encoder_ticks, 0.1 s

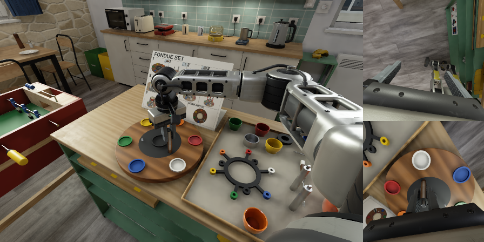R joints 79 47 -85 87 -97 87 -139, 497 -259 105, 0 -1 -100, 2 100 -1, 17. L joints 117 78 -94 121 -73 106 -135, 330 330 287, 0 0 -100, 0 -100 0, 110. Torso joints 439. Base. Head -34 37. Camera 112 -49 506, 66 -45 -61, -56 -83 0
2948,2584,1080,3037,939,3034,467,17,3379,2939,982,3423,1215,3259,511,110,439,0,0,2048,1658,2472

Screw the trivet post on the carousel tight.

2947,2584,1080,3036,939,3035,479,0,3379,2939,981,3423,1215,3259,511,110,439,0,0,2048,1658,2472
